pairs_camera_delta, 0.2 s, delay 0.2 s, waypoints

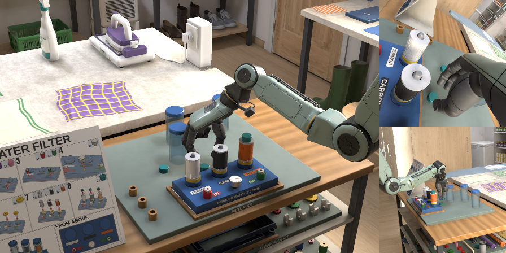R 45 77 1587, 0 87 49, -100 2 -3, 34, tips 19 30 149, 31 83 150, 8 83 150, -13 48 80. Base. Camera 927, 0 -87 -49

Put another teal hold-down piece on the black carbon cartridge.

position x=+0 y=+10 z=+5 rotation rx=+0.2 ry=-0.1 rz=+0.3 grip=-1 thumb thumb_x=+0 thumb_y=+0 thumb_z=+0 index index_x=+0 index_y=-1 index_z=+0 middle middle_x=+0 middle_y=-1 middle_z=+0 ring ring_x=+0 ring_y=+0 ring_z=-1 | base forward=+0 left=+0 turn_left=+0.0
